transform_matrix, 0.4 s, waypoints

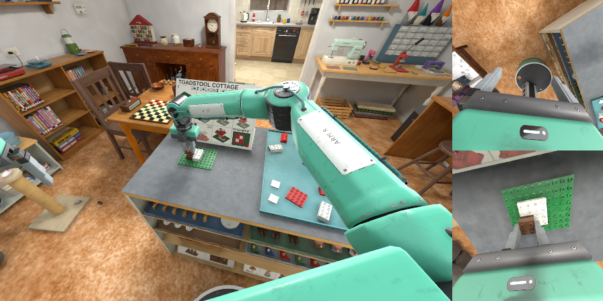R 700 28 61, 0 -1 -100, -43 -90 0, 31. L 416 380 264, -1 0 -100, 39 -92 0, 110. Base. Camera 136 -15 561, 71 -16 -68, -22 -98 0
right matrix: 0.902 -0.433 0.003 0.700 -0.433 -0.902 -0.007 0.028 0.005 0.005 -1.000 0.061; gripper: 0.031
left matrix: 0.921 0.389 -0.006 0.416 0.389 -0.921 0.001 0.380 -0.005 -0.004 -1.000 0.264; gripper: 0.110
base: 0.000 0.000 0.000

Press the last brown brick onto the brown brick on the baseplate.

right matrix: 0.902 -0.432 0.007 0.700 -0.432 -0.902 -0.005 0.030 0.008 0.001 -1.000 0.053; gripper: 0.000
left matrix: 0.921 0.389 -0.006 0.416 0.389 -0.921 0.002 0.379 -0.005 -0.004 -1.000 0.265
base: 0.000 0.000 0.001
